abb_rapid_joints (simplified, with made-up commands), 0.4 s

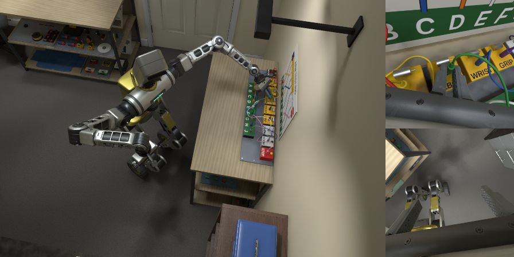R joints -7 126 30 107 -49 97 -148, 339 -318 335, 0 0 -100, 0 -100 0, 110. L joints -58 102 29 72 -36 17 -45, 533 588 88, 78 0 -63, -1 -100 -1, 12. Torso joints 323. Base. Camera 836 -627 1634, -30 39 -87, 77 64 3
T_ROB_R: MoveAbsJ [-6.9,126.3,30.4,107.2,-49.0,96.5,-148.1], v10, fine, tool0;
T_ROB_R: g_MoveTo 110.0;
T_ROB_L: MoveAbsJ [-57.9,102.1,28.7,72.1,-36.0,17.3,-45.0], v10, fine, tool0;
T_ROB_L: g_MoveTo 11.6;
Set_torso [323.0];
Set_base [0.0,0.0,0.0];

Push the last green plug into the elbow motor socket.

T_ROB_R: MoveAbsJ [-7.3,126.7,30.6,106.9,-48.9,96.4,-148.2], v10, fine, tool0;
T_ROB_L: MoveAbsJ [-67.0,102.4,34.7,70.5,-26.5,15.6,-54.4], v100, fine, tool0;
T_ROB_L: g_MoveTo 0.3;
Set_base [-0.1,0.0,0.0];
